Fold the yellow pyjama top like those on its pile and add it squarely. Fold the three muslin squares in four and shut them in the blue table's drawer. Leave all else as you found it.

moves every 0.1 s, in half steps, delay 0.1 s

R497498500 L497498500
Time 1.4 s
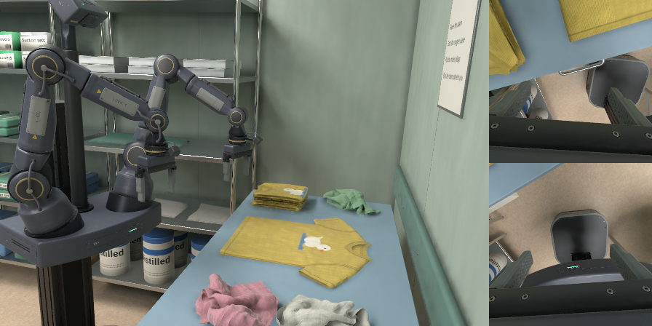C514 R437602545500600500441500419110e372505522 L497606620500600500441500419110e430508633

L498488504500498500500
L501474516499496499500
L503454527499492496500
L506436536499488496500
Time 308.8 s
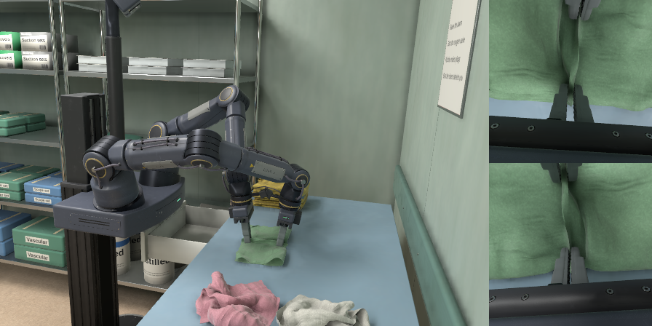C514 R533642551484599503517500599002e475558521 L509642556517598497483500401008e492534618

R499464501 L499466501
R497452503 L497452500
R497446503 L499446501
R499448501 L497448503
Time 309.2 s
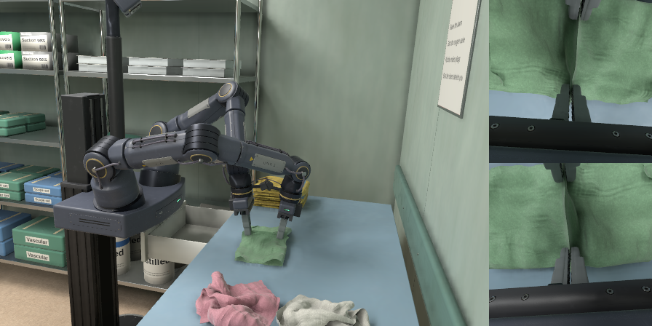C514 R533634551483599503517500599002e474554521 L508634556517598497483500401004e491531620

R499448501 L499448501
R499448501 L499450501
R499448501 L497450500
R497448503 L497448500
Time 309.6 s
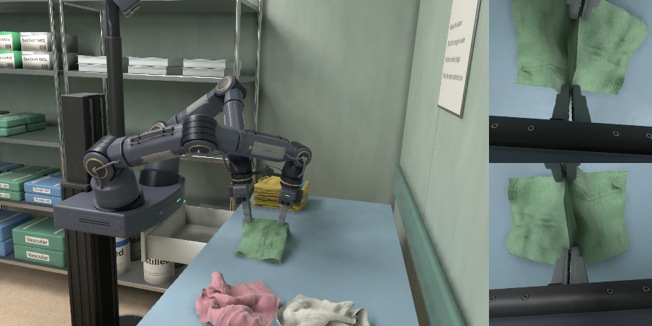C514 R534623551483599503517500599002e472548522 L508623556517598497483500401004e489526624

R496450501 L496450501
R497448500 L497448503
R496448501 L497450503e485478511
R497448503 L496448501
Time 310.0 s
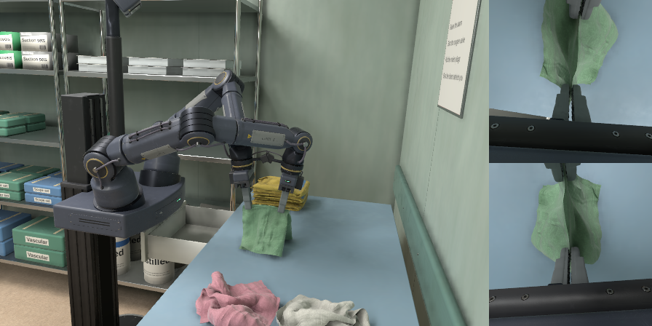C514 R533612551483599503517500599002e470543522 L508612556517598497483500401004e486521628

R496450501 L494448503
R496452501 L496450501
R496458501 L496458501
R497468503 L496472501
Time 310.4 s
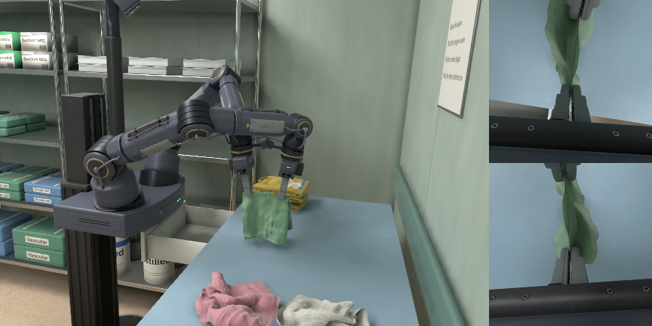C514 R533601551483599503517500599002e469539524 L508601556517598497483500401004e483517630

R497484503 L496486501
hold
L499498501
hold
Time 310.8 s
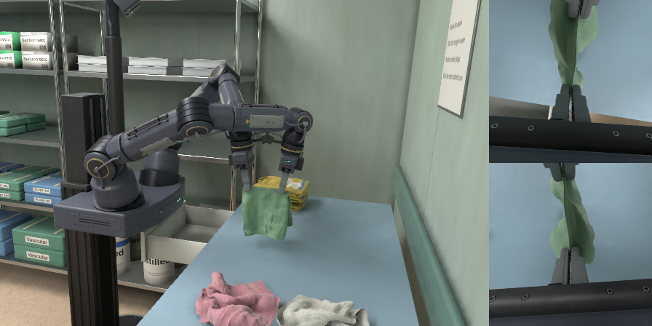C514 R533598552483599503517500599002e468537524 L507598556517598497483500401004e482515631

hold
hold
hold
hold
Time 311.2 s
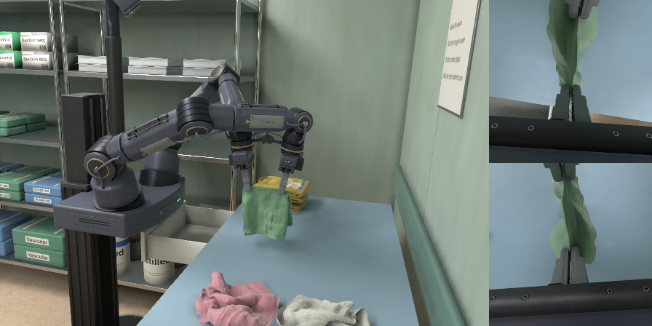C514 R533599552483599503517500599002e468537524 L507598556517598497483500401004e482515631

hold
hold
hold
hold
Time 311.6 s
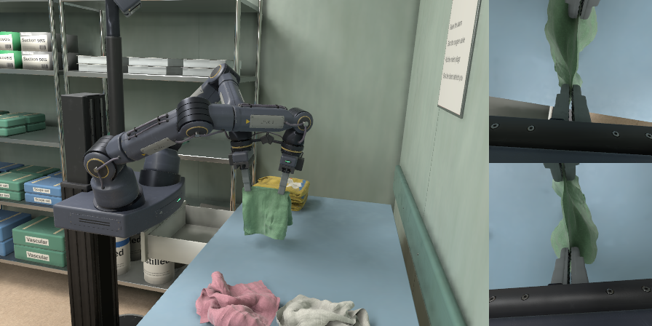C514 R533599552483599503517500599002e468537524 L507598556517598497483500401004e482516631

hold
hold
hold
hold
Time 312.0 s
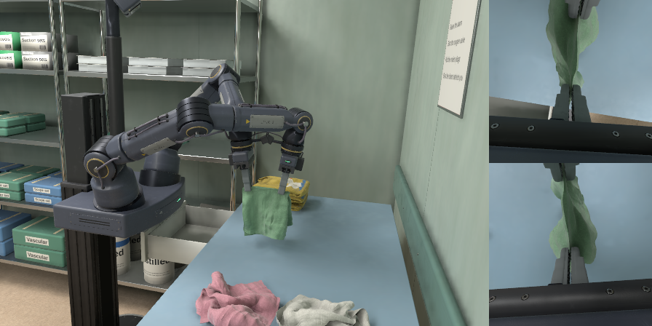C514 R533599552483599503517500599002e468537524 L507598556517598497483500401004e482516631

hold
hold
hold
hold
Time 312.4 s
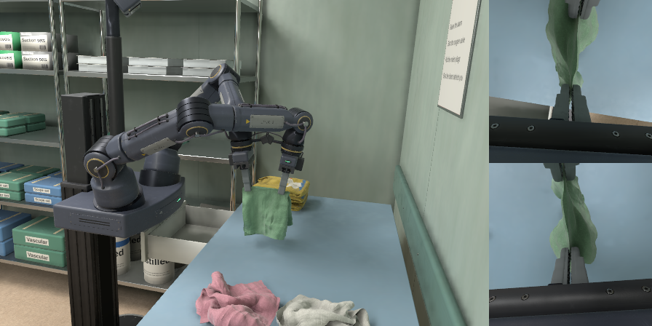C514 R533599552483599503517500599002e468537524 L507598556517598497483500401004e482516631

hold
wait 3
B499500500
B492501500
B478504500
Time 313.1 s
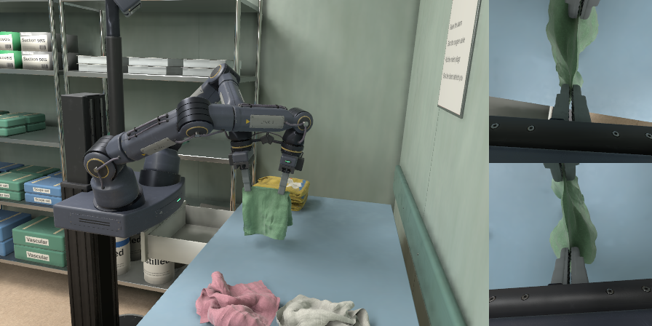C514 R532599552483599503517500599002e467537525 L507599556517599497483500401004e481515631

B463507501
B452508501
B446509501
B445509501
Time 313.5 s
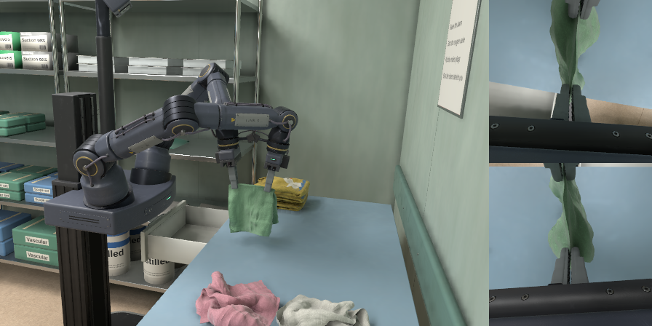C514 R519598558483599503517500599002e455536530 L494598563517598497484500401004e469515637

B449509501
B458507500
B470505500
B486502500
